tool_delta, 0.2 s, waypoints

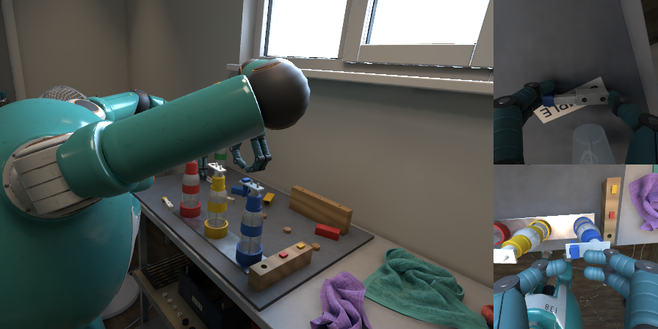R 21 244 713, 1 100 -4, 65 -4 -76, 19, tips 0 -19 130, 12 17 130, -12 17 131. L -172 478 1300, 0 100 0, -19 0 98, 76, tips 0 50 145, 12 -36 146, -12 -50 146. Base. Camera 510, 2 31 95, 100 -8 0

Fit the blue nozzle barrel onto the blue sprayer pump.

R504504501502501500505t500497500i500503500m500503500 L500499497500500499483t500491500i500501500m500512500 B500500500
